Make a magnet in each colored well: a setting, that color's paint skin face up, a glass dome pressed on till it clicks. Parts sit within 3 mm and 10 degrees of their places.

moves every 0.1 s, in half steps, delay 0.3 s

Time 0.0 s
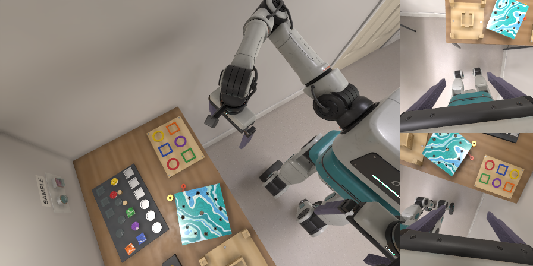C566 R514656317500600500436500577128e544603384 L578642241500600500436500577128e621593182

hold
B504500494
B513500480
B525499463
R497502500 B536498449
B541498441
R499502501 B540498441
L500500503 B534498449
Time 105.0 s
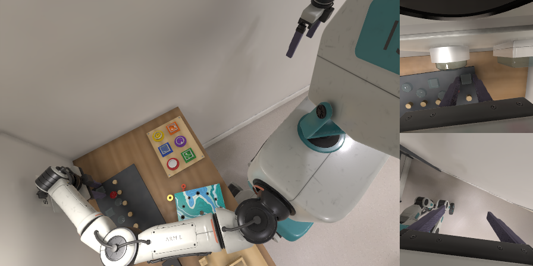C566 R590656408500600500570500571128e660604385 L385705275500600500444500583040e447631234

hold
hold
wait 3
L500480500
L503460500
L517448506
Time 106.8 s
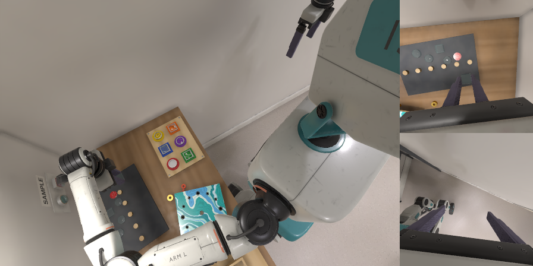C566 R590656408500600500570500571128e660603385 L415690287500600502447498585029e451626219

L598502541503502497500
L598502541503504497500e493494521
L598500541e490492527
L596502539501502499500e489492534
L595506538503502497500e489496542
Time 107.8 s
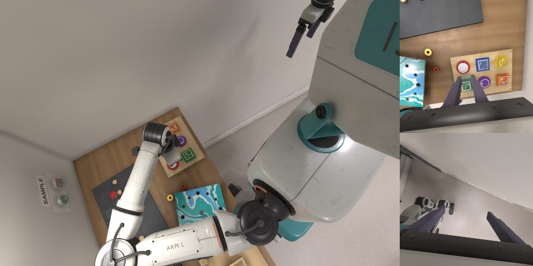C566 R590655408500600500570500571128e660603385 L467692308501600506450495586029e447626233

L503506500
hold
L500500500
L501502501
L504512504
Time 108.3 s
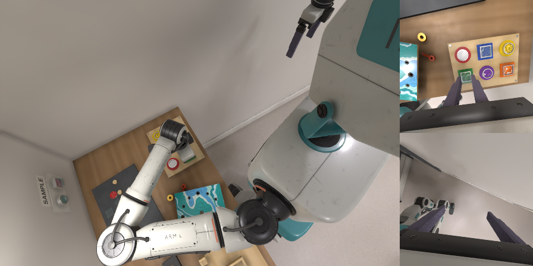C566 R590656408500600500570500571128e660603385 L474697311502600506450495587029e446627236

L507522507500502500500
L506522506
L503516503
L501508496
L499504493
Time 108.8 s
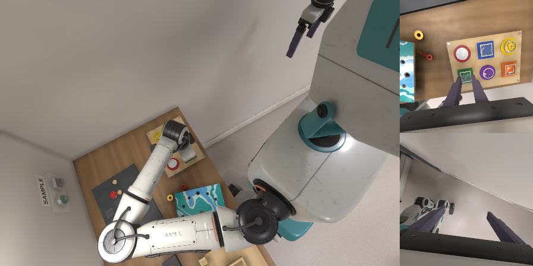C566 R590656408500600500570500571128e660603385 L475701312502600506451495587029e446629238

L497504494496500501500
L500504500492500503500
L501510501490500504500
L500518503493500501500
L500524503497500500500
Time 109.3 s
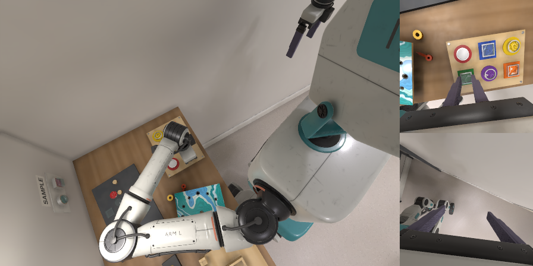C566 R590656408500600500570500571128e660603385 L475702311501600504451497587029e446630239

L501530501
L501530501
L500530500
hold
hold
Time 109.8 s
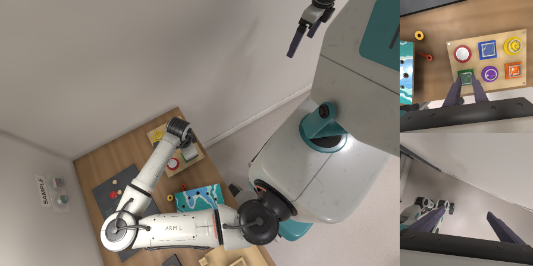C566 R591656408500600500570500571128e660603385 L475703311499600500451499587029e446630243

L500512500
L500498500
L500496500
hold
hold
L500498500
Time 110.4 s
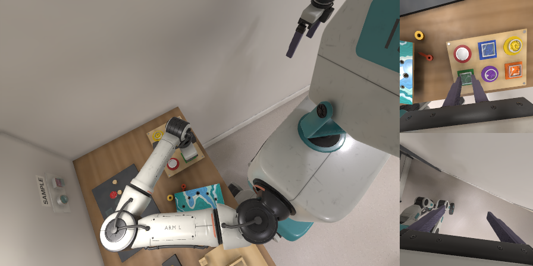C566 R590656408500600500570500571128e660604385 L475703312500600500451500587029e446630242

hold
hold
hold
L500502500
L500506500500500500511
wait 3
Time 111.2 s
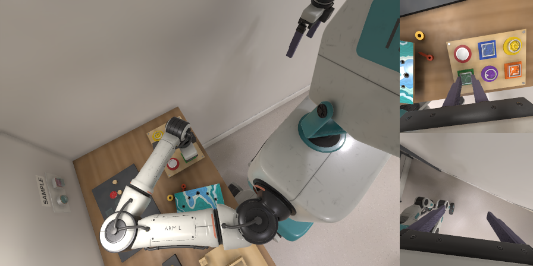C566 R590656408500600500570500571128e660603385 L475703311500600500451500587029e446630242

L501498501
L501482501
L497466500
L482456490500506500500
L463452480500514500500e504474462
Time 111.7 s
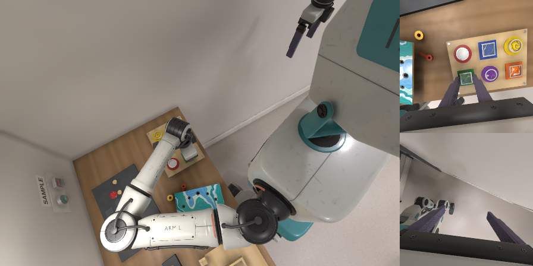C566 R590656408500600500570500571128e660603385 L475703311500600500451500587040e446629242

L436462465499520499500
L417476456499522499500
L408488451499522501500
L405496451500524503500
L404500449499524501500
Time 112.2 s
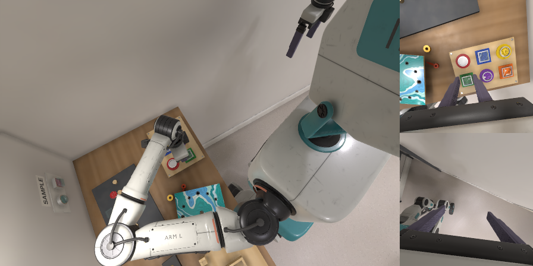C566 R591656408500600500570500571128e660603385 L465692306501600500462500592040e447625231

L404500449499524501500
L407500449500524500500
L407500449500524500500
L405500451500524503500
L405502451500524503500
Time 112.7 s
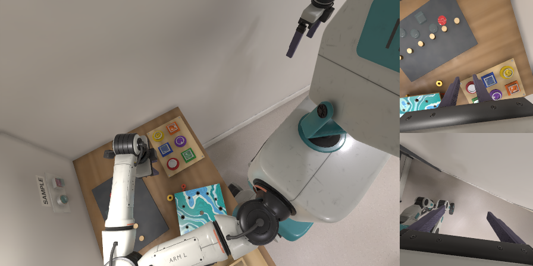C566 R590656408500600500570500571128e660604385 L438690292500600500483500599040e452627217

L405504451499524501500
L407508452499524501500
Re500502500 L414518456500524503500e496496510
L425528462500522503500
L449532475500516503500
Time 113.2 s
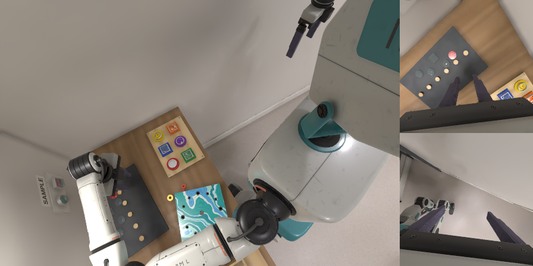C566 R590656408500600500570500571128e660604385 L412691279501600500505500600040e452628216

L473534487499510501500
L490522496499506501500
hold
hold
L500500500
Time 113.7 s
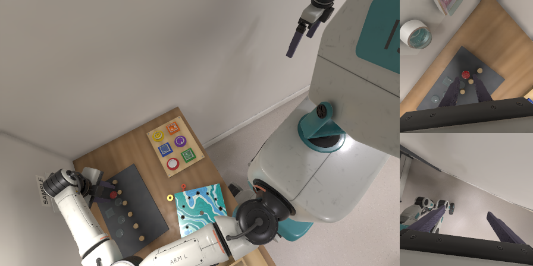C566 R590656408500600500570500571128e660604385 L398699271501600500520500598040e451628219

L500504500
L500528500
L500550500
L500538500
hold
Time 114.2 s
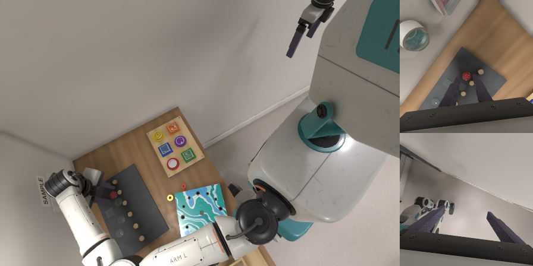C566 R590656408500600500570500571128e660604385 L398700271500600500521500598040e451629218

hold
L499498501500500500486
L499500501
hold
hold
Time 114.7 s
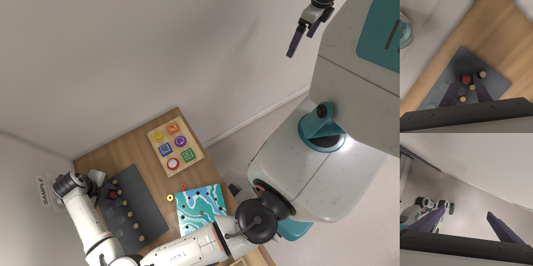C566 R590656408500600500570500571128e660604385 L398706271500600500521500598040e451630219

hold
hold
L500480500500500500496
L503460500
L511448506500500500505
L525448514500502500500
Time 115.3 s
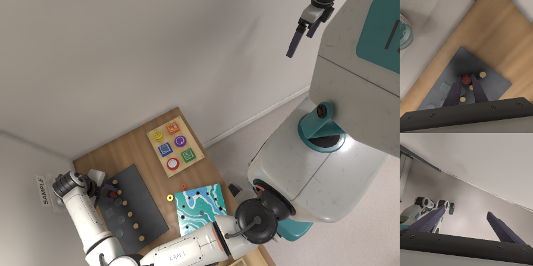C566 R590656408500600500570500571128e660604385 L398706271500600500521500598029e451630219

L550454527499502499500
L571464537500502497500
L581478544500502497500
L583490547499502496500
L585496548499502496500
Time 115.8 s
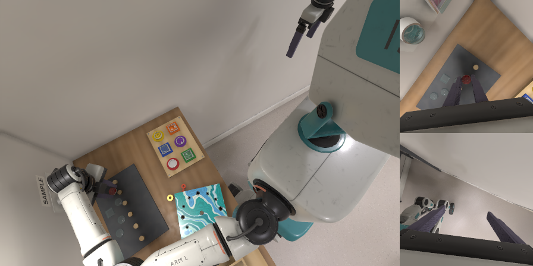C566 R590656408500600500570500571128e660604385 L406693276500600500522500598029e452627216

L586500547501502496500e497494508
L586500547501504496500e494494514
L586500547e492496523
L583504547500502497500e489498531
L583508547500502497500e487498535
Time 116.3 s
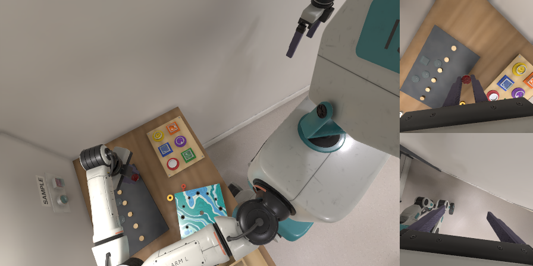C566 R590656408500600500570500571128e660604385 L429690288502600499524500597029e452626218

L579516542500502497500
L568524537500502497500
L545530525
L524530516500502497500
L511518506
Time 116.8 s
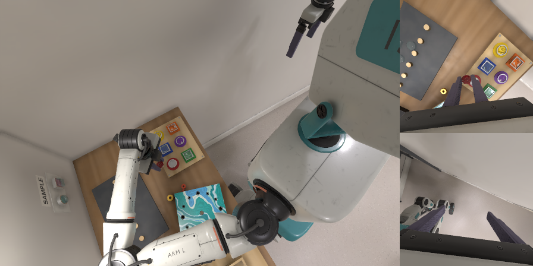C566 R591656408500600500570500571128e660604385 L451693300503600499526501597029e448627227

L501506501501500499500
hold
hold
L507512496
L514524494
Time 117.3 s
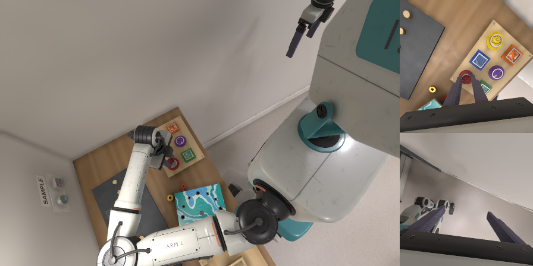C566 R590656408500600500570500571128e660604385 L457698303505600499527500596029e448628229

L510524496
L501516499
L497508500
L496504501
L496502501501500507500
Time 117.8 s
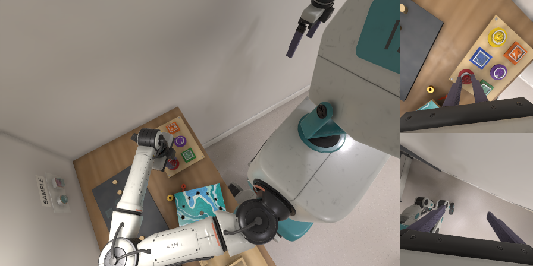C566 R590656408500600500570500571128e660604385 L458702302505600499527500596029e448630228

L500502500503500511500
hold
hold
L500502500500500500500
hold
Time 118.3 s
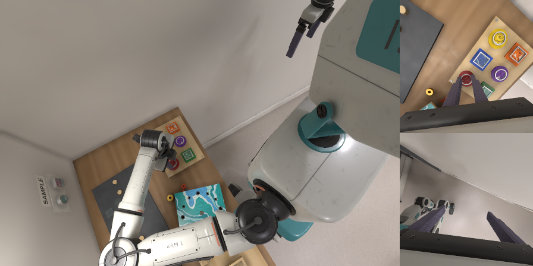C566 R590656408500600500570500571128e660604385 L458703302500600500527500596029e448630228

L500502500500500500510
L500502500500500500508
hold
hold
L500498500
L500482500
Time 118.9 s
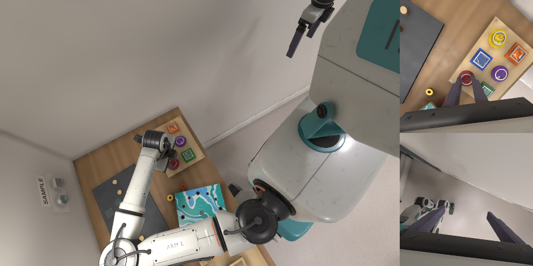C566 R590656408500600500570500571128e660604385 L458703302500600500527500596034e448630228

L499464499
L487454487500496500500
L473454470500492500500
L456464448500490500500
L442476431500488500500
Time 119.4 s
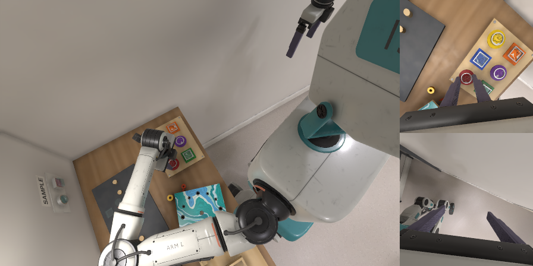C566 R590656408500600500570500571128e660604385 L457698302500600500527500596037e449628226

L435486424500488500500
L433494422499488499500
L433498422500488500500
L432500421499488501500
L432500421499488501500
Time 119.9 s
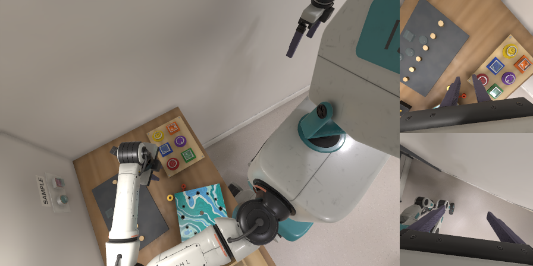C566 R590656408500600500570500571128e660604385 L443691285500600501516499599037e456627209

L432502424499488501500
L432504424499488501500
L435508424499488501500
L439516428499488501500
L446526438499490501500
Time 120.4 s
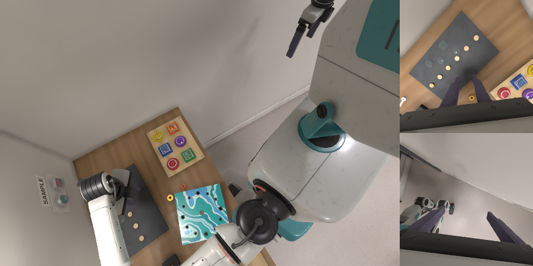C566 R590656408500600500570500571128e660604385 L424691264500600501505499600037e463628199

L463532458499492501500
L482532479500494500500
L493520493
hold
L500500500499500501500
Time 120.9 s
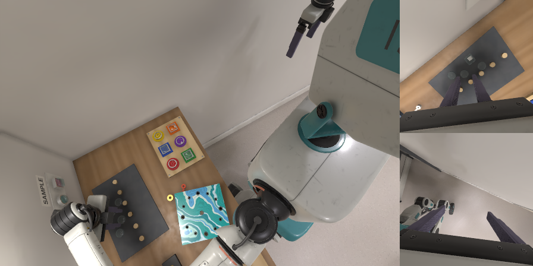C566 R590656408500600500570500571128e660604385 L411697248500600500496500600037e465629196

hold
L500504500
L500524500
L500544500
L500534500
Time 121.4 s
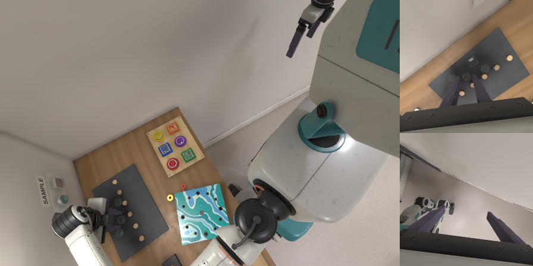C566 R590656408500600500570500571128e660604385 L410699248500600500495500600037e465629196

L500512500
hold
L500500500
L500500500500500500483
hold
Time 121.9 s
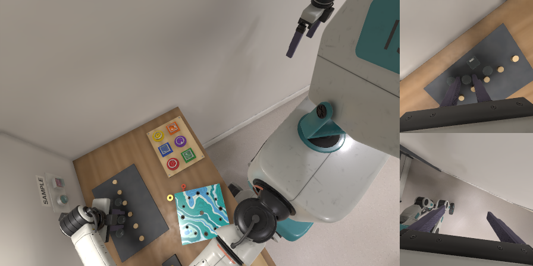C566 R590656408500600500570500571128e660604385 L410705248500600500495500600037e465629197

hold
hold
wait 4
L500482500
L500460503
L504448516
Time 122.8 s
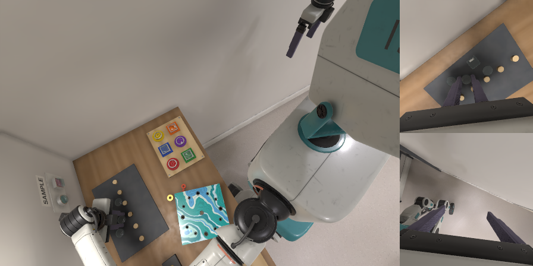C566 R590656408500600500570500571128e660604385 L410705248500600500495500600028e465629197

L510448533
L518458558500502497500
L526468579
L530482592500502497500
L530492595500502497500
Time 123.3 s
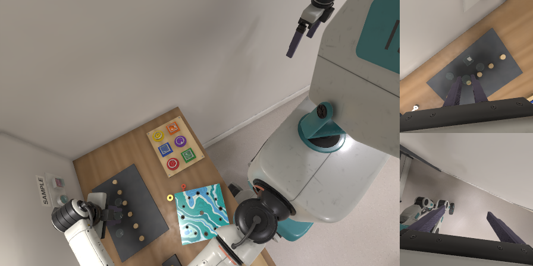C566 R590656408500600500570500571128e660604385 L413693255500600500495500600028e463629199

L530498595500502497500
L530500595500502497500e466498559
L530500595501502499500e469496562
L528500596501502499500e470498567
L528500596501502499500e473500572
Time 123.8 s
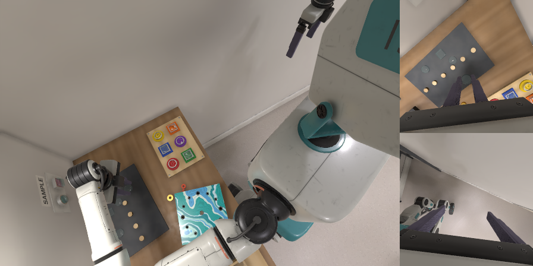C566 R590656408500600500570500571128e660604385 L421690280503600499497501600028e453629214

L530498595501502499500e479500575
L530500595501502499500e480500579
L530500595501502496500e486500579
L530502595
L528506593501502499500
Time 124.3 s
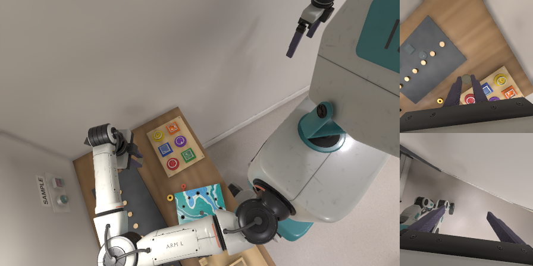C566 R590656408500600500570500571128e660604385 L429690307504600499499501600028e447629235

L527512586
L524518578501502499500
L516526555
L509528531
L503518511
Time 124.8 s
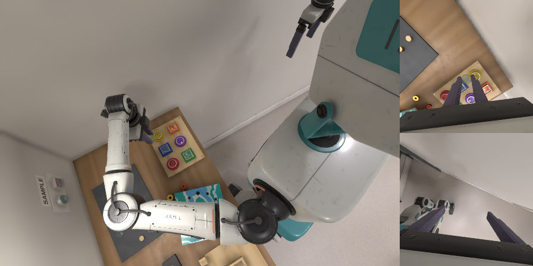C566 R590656408500600500570500571128e660604385 L437693331507600499501501600028e446630257

hold
L500500500
hold
L501502499
L508512500
L514522500
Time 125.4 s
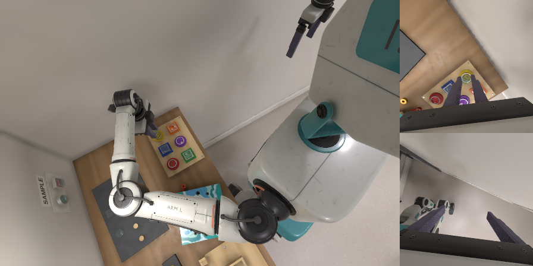C566 R590656408500600500570500571128e660604385 L438697335507600500501500600028e447631261

L510522499
L501516499
L497508500
L494504500
L496502501500500506500
